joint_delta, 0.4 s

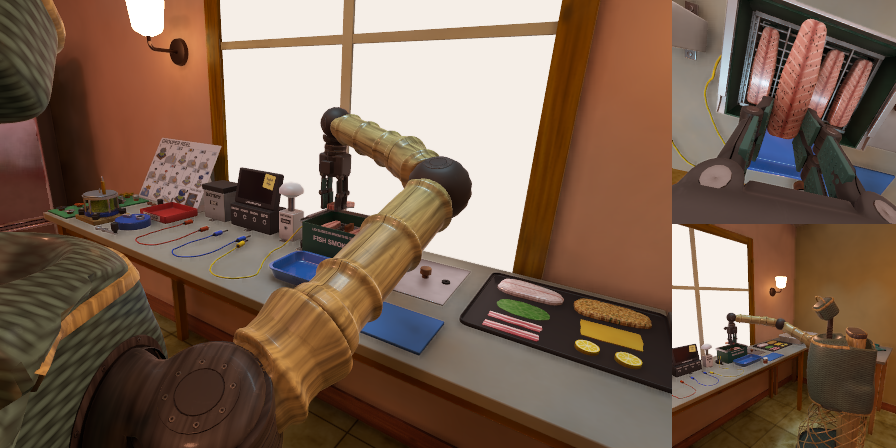R joints 112 33 80 69 106 98 62, 902 -235 1031, 1 0 -100, -46 -89 0, 35. Torso joints 465. Camera -241 -377 1335, 95 11 -31, 13 -99 3

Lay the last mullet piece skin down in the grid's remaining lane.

R472515495531485467512498 T499
